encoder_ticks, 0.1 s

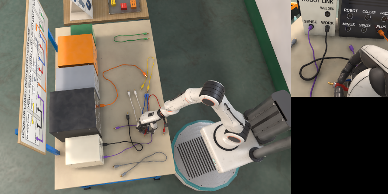R joints 46 34 129 -53 -42 74, 516 -224 23, 24 41 -88, 86 -51 0, 0, tips 24 52 154, 26 81 157, 9 64 90, -15 60 80, -31 60 72. Torso joints 584. Base. Camera 693 146 1683, -15 -35 -93, -94 33 3
2570,2438,3517,1445,1575,2891,0,24,52,154,26,81,157,9,64,90,-15,60,80,-31,60,72,584,0,0,2048

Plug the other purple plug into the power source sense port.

2583,2434,3527,1501,1585,2869,0,25,59,151,27,74,153,9,63,90,-15,61,79,-30,60,72,584,0,0,2048
